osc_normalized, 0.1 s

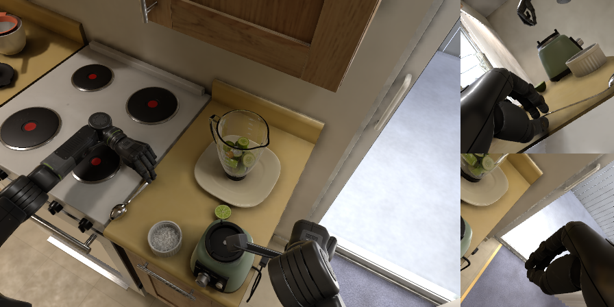R 400 -300 268, 0 -12 -99, 100 7 0, 0, tips 15 42 124, 23 50 126, 6 50 125, -10 42 60, -21 40 55. L 515 168 22, -14 -69 -71, 9 70 -71, 2, tips 15 -38 125, 24 -55 125, 6 -55 126, -10 -40 66, -22 -39 60. Camera 130 -246 883, 55 23 -80, 46 -88 7

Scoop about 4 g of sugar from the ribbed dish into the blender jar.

[0.000, 0.000, 0.000, 0.000, 0.000, 0.000, 1.00, 0.000, 0.000, 0.000, 0.000, 0.000, 0.000, 0.000, 0.000, 0.000, 0.000, 0.000, 0.000, 0.000, 0.000, 0.000, 0.000, 0.000, -0.004, 0.000, 0.000, 0.000, 1.00, 0.000, -0.016, -0.001, 0.000, 0.000, 0.000, 0.000, 0.000, 0.000, 0.000, 0.000, 0.000, 0.000, 0.000, 0.000]
